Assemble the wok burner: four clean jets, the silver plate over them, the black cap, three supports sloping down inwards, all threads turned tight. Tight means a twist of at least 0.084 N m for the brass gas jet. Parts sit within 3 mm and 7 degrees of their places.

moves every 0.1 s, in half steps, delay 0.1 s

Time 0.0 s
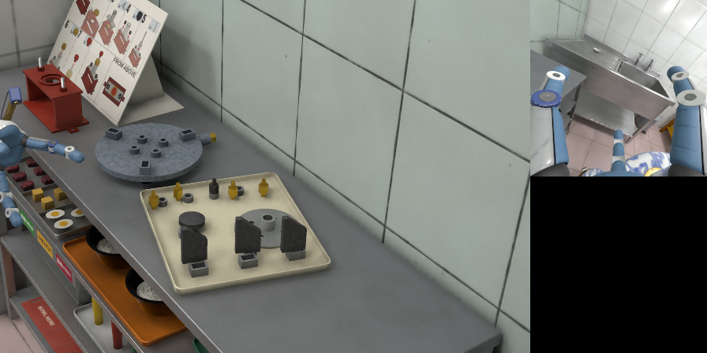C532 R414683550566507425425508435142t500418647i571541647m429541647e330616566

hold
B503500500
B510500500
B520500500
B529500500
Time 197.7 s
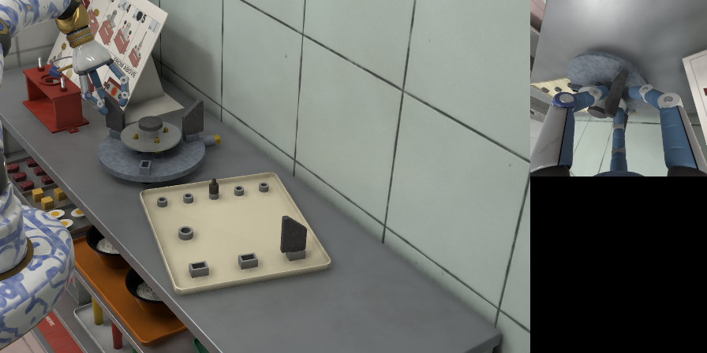C532 R421723696542586471555501584035t500474646i521513646m479513646e374663635

R491426494500496500500
R516434463501492501500
R546452430501486501500i501500500e447404448
R568470407501482501500
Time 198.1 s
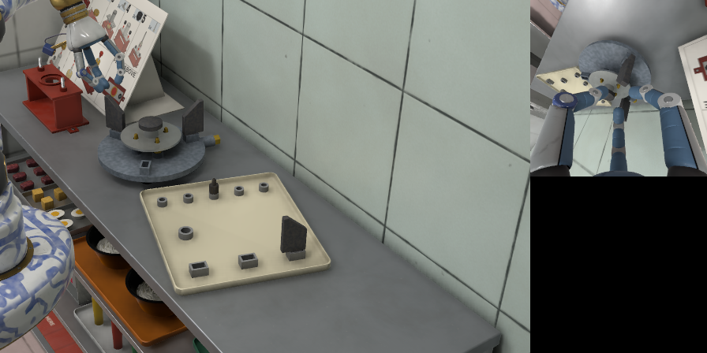C532 R423708690543587475550500587035t500474646i522513646m478513647e370649629

R579484396501480501500
R585494393500476500500
R585500393501474499500
R585504395501476499500e509434442
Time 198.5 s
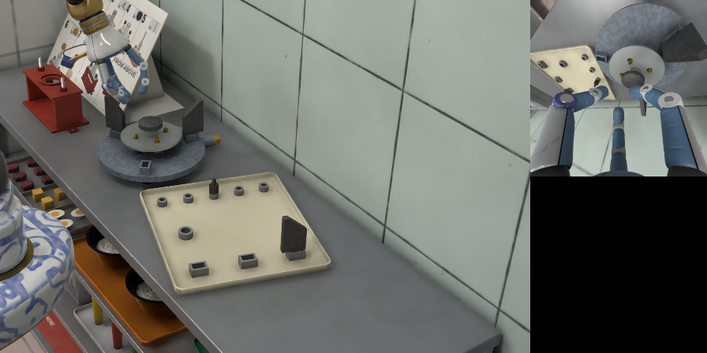C532 R441706669546587484535500594035t500474646i522513646m478513647e367630614

R585508395501476499500
R586510397500476497500
R586512397500476497500
R586514397500476497500
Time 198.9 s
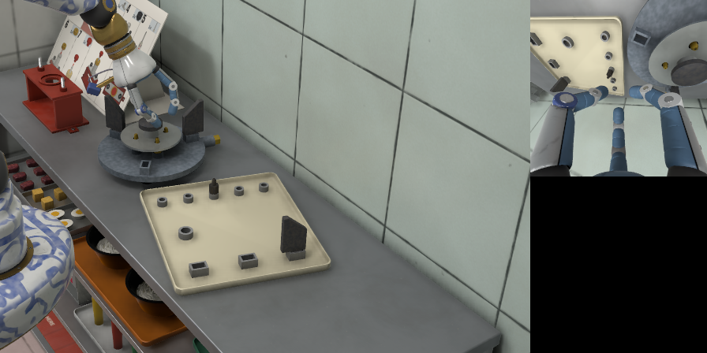C532 R459708647549587493517499598035t500474646i522513646m478513647e374618603

R586516400501476496500
R586516400500476494500
R586516400500476494500
R586518400500476494500
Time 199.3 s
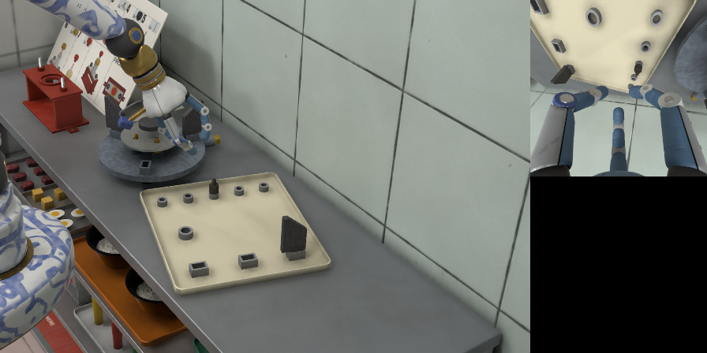C532 R477712627552586502500498600035t500474646i522513646m478513647e387611593

R586520400500476494500
R583522405500476494500
R574520418500480494500
R561516431500484494500
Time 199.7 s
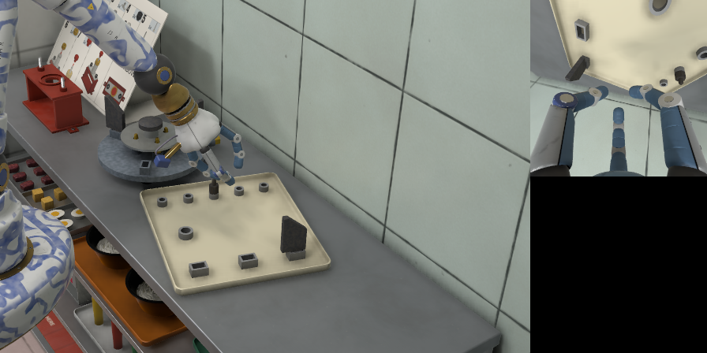C532 R495716607554584511483499598035t500474646i522513646m478513647e405608582

R556514437500486494500
R556516437500488497500
R557518435500490497500
R553514443501490496500
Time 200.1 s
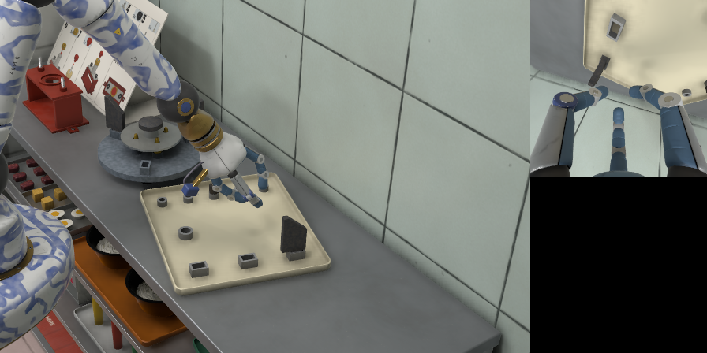C532 R505719596555582514474500597035t500474646i522513646m478513647e415609573

R540512456503492497500
R526508473
R511504489
hold
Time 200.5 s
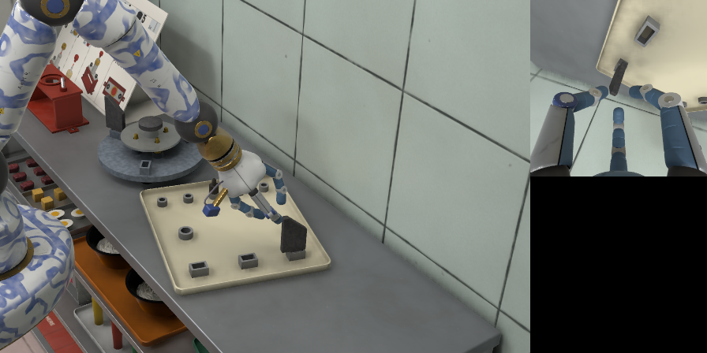C532 R513722588556581517470500595035t500474646i522513646m478513647e425611561

hold
R509514503
R517528505499498499500
R526538508
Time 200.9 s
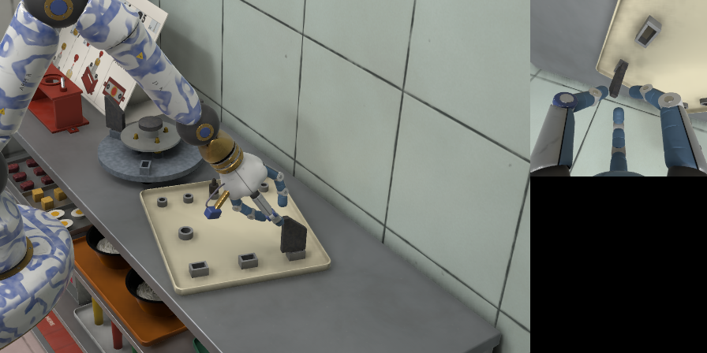C532 R514724588556581517470500595035t500474646i522513646m478513647e427612562

R527540509
R528540508
R526536508t500502500i498499500m503498500
R518528507t500505500i497498500m505497500
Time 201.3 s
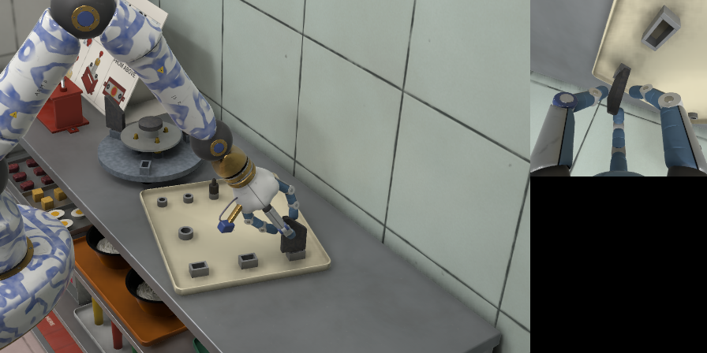C532 R520732590556581518469501595035t500475646i522513646m478512647e435617565

R511518503i497498500
R506508500t500505500i496498500m505497500
Rt500505500i496498500m505497500
Rt500505500i496498500m505497500
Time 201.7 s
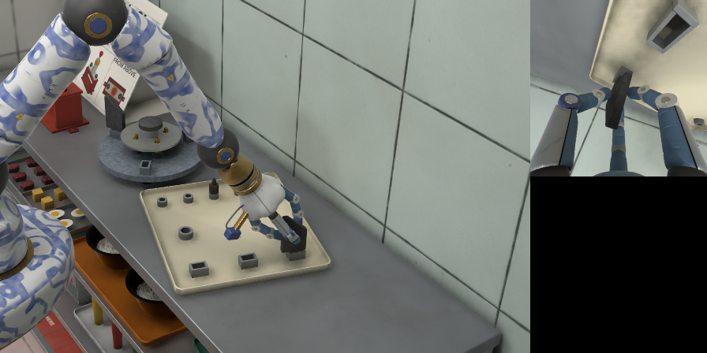C532 R522736591556581517469501595024t500480646i519511646m483510647e439621567

Rt500505500i496498500m500500499
Rt500499500i496497500
Rt500499500i496497500
Ri496497500m499500500
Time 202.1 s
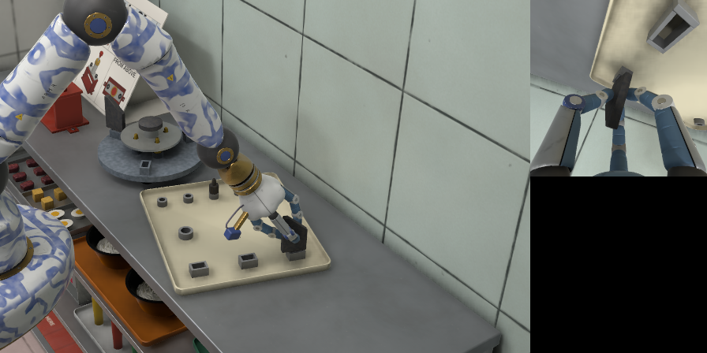C532 R522735591556581517469501595020t500482647i514509647m485509646e439621567

Ri495497500
Ri495496499
Ri494496499
R500500500t500505498i495496497m504497498
Rt500513494i486490490m514492492
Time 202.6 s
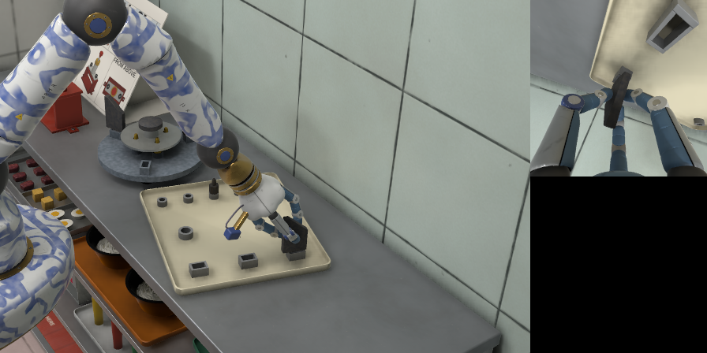C532 R522735591556581517469501595018t500482647i511507647m484509647e439621567

Rt500520489i478486482m523487485
Rt500522488i477484481m521487485
R500496500i480485484
R500484500i481485484m516488488
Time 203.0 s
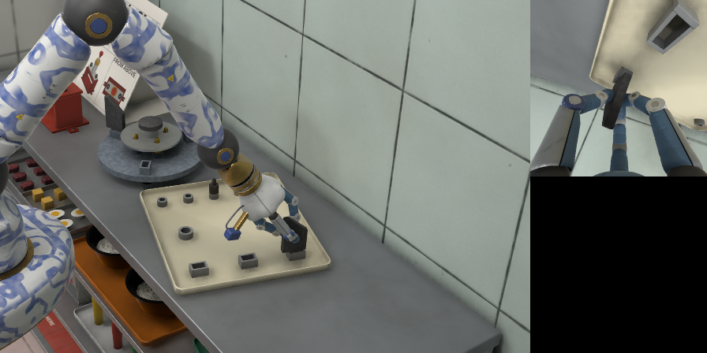C532 R522736591556581517469501595006t500484646i504506644m493507642e439621567

R499470501
R490462507500496500500
R476462516499492501500
R451468536497482506500
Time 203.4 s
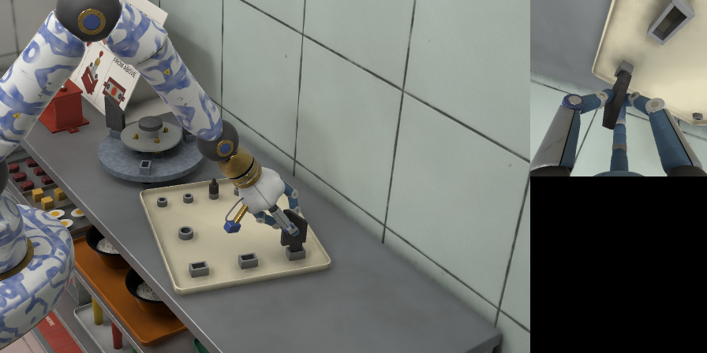C532 R521731591556581518468501595006t500484646i504507644m493507642e436618565

R429476556494470509500
R413480566494460509500
R405482575494456509500
R401484576496452507500
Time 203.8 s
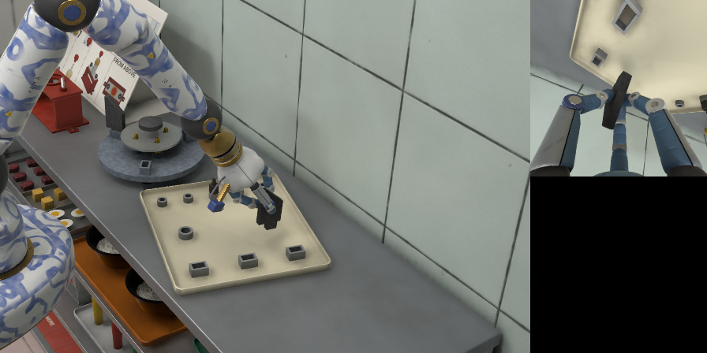C532 R505725604546585526447502585006t500484646i504507644m493507642e427612561

R399484578497450506500
R399486578500450506500
R399486578501450504500
R401488579503450503500
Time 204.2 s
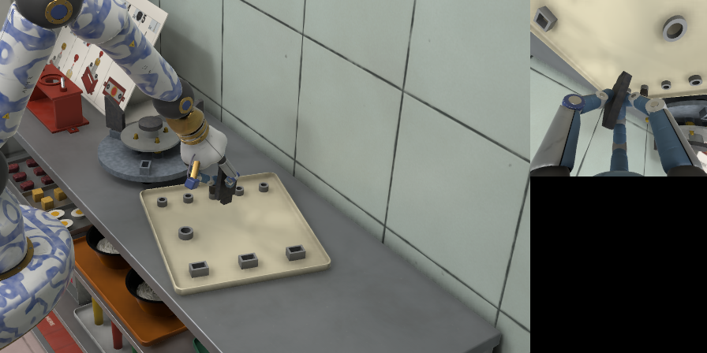C532 R486723618534587536424502565006t500484646i504507644m493507642e424610557

R401488576506450503500
R399490578508452500500
R402490575510452498500
R408492572511454497500
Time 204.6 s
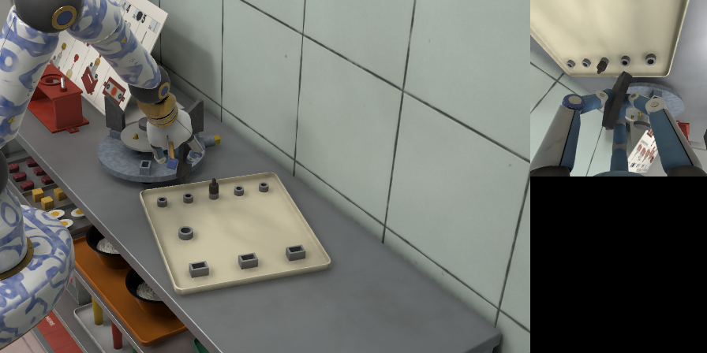C532 R465721635518586547406501535006t500484646i504507644m493507642e425611554

R420494562513460498500
R440498548510470498500
R461500532507480498500
R482500516
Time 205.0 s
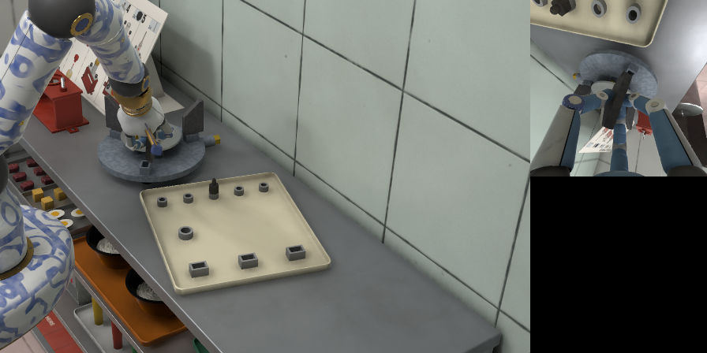C532 R447720649505582557400502505006t500484646i504507644m493507642e431614556

hold
hold
R499504499501500499500i482484484
R496510499501500493500
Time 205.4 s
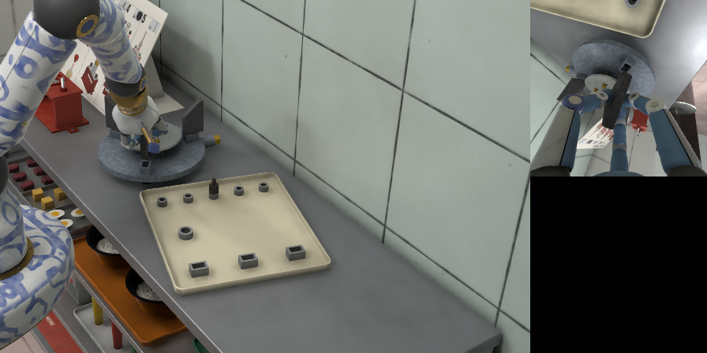C532 R446720650504582558400502503006t500484646i504507644m493507642e431614556

R496512499501500493500
R499512499501500493500
R501512499
R499512499
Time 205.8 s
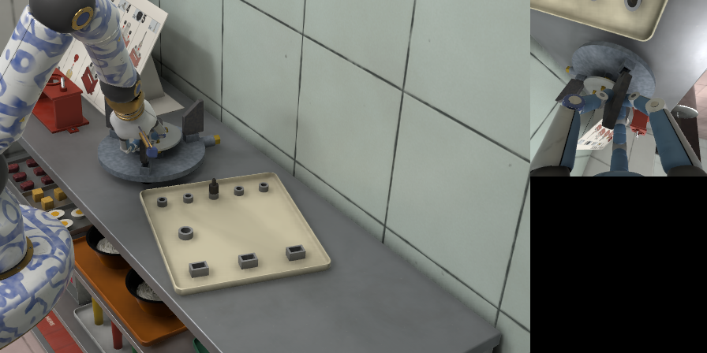C532 R446723650508581559400507503006t500484646i504507644m493507642e429613561

R499512499
R499512499
R501512499
R500514500
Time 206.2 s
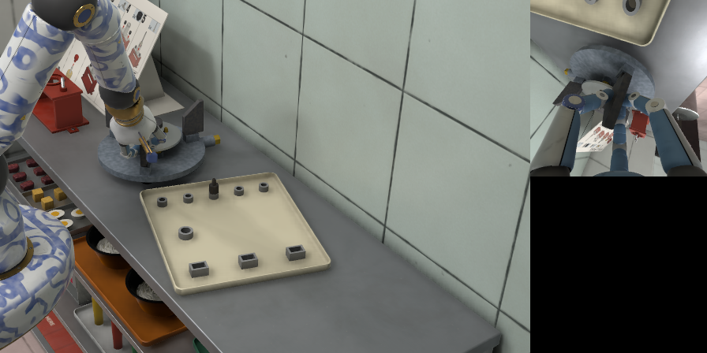C532 R445726650508581559400507503006t500484646i504507644m493507642e429613563

R500512500
R500510500
hold
hold
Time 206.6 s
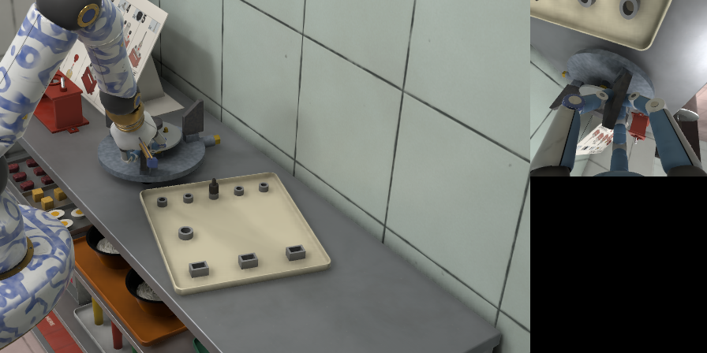C532 R445729650508581559400507503006t500484646i504507644m493506642e430614565

Rt500516492i486488489m513491491
Rt500505498i495495497m505497498
Rt500499500i501500500m499500500
R500500500t500499500i501501500m499501500
Rt500499499i501501499m499501499
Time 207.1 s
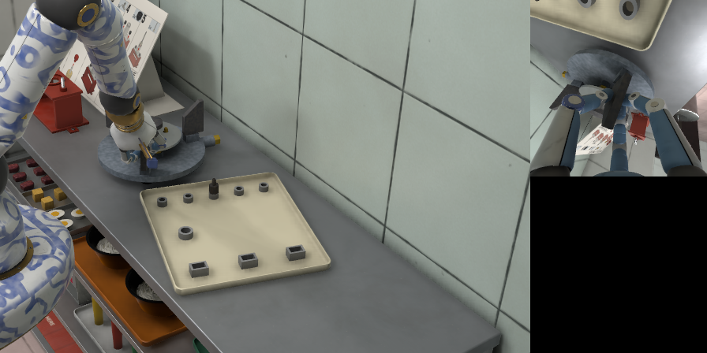C532 R445729650508581559400507503011t500482647i505508644m491508643e430614565

Rt500498500i502501500m498501500
Rt500495500i507503501m494502501
Rt500491500i515505502m490504503
Rt500494500i514504502m490504503
Ri510503501m492503502
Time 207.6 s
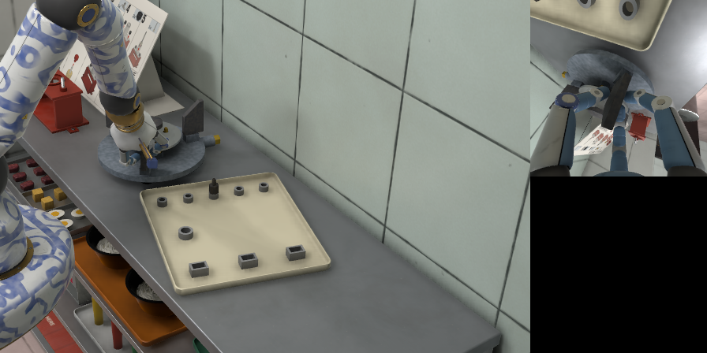C532 R445729650508581559400507503026t500475646i515511645m484510645e430614565

R500496497
R500488492i503500500m497501501
R497476483t500498500i504501500m496502500
R495458470499500499500t500492500i508504500m492505500
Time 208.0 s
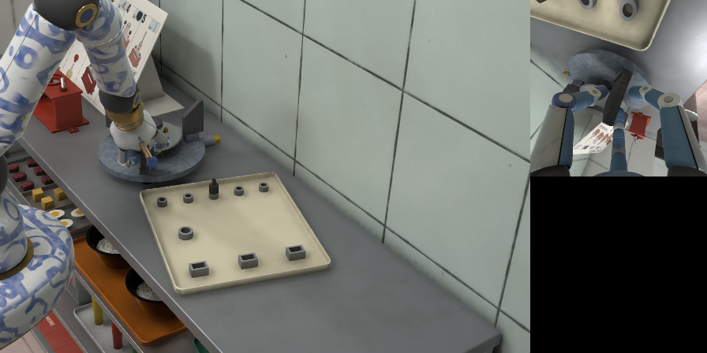C532 R445726648508581559400507503037t500473646i522513646m478513646e429613562

R492442462496500499500t500487500i512507500m488507500
R488432463484498499500t500486500i513507500m487507500e450476437
R484430468473496499500e437474461
R480430475466494501500m495503500e435476484
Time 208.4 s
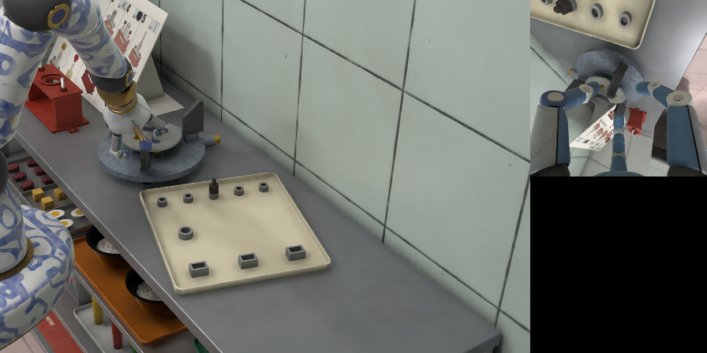C532 R443713640509586549400509502066t500458647i535520646m465520646e418608550

R478434476462492502500
R481444482459492502500
R484454488460494501500
R489466492467494502500
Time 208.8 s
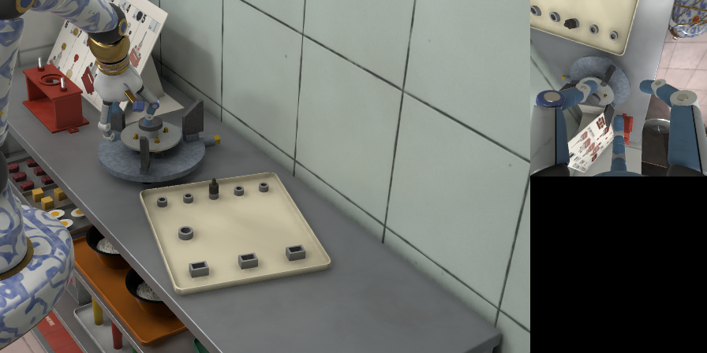C532 R439703636507596527400509496070t500457647i537521646m463522646e410605551

R493478493475496500500
R497488497486498500500
R497496500
hold
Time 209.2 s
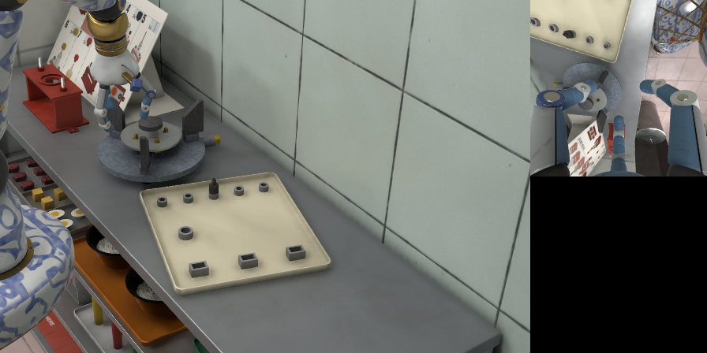C532 R438699634507599513401507493070t500457647i537521646m463522646e408604556

hold
hold
hold
hold
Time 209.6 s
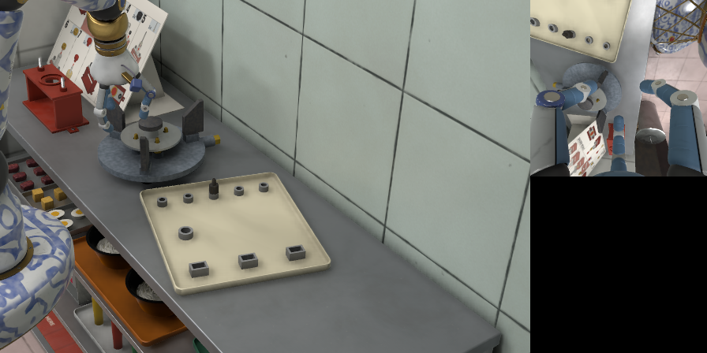C532 R438699634506599513401507493070t500457647i537521646m463522646e408604556

hold
hold
hold
hold
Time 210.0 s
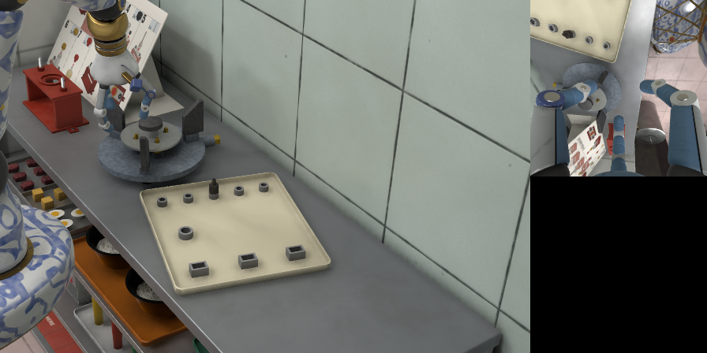C532 R438699634506599513401507493070t500457647i537521646m463522646e408604556

done
